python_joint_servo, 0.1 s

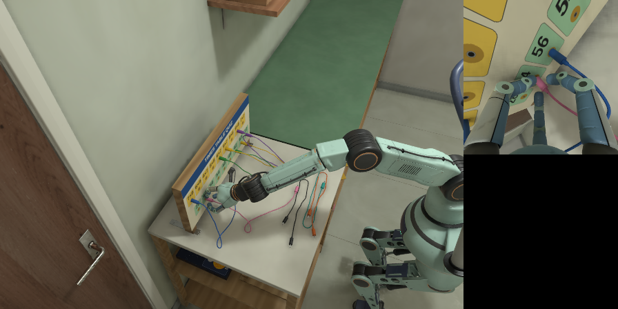R joints -29 50 59 -60 29 -107, 733 311 92, 74 -1 -67, -67 0 -74, 23, tips 0 -16 149, 20 7 144, -20 8 144. Torso joints 193. Base. Camera 259 963 1198, 33 -59 -73, -90 -43 -6
arm.servo_j([-0.501, 0.879, 1.036, -1.051, 0.498, -1.868])
arm.gripper.move(0.023)
arm.move_thumb(0.000, -0.016, 0.149)
arm.move_index(0.020, 0.007, 0.144)
arm.move_middle(-0.020, 0.008, 0.144)
torso.move(0.193)
base.move(0.000, 0.000, 0.000)

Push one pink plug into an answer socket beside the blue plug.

arm.servo_j([-0.500, 0.882, 1.031, -1.045, 0.500, -1.875])
arm.gripper.move(0.027)
arm.move_thumb(0.000, -0.024, 0.148)
arm.move_index(0.019, 0.008, 0.143)
arm.move_middle(-0.019, 0.008, 0.144)
